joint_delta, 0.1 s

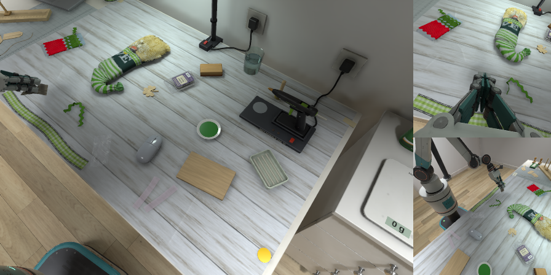R joints -38 33 148 -30 62 -129, 614 313 854, 64 -6 -77, -10 -100 0, 1. Torso joints 20. Camera 405 -492 1463, 45 25 -86, 49 -87 0

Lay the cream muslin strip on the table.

R488483522466557593499
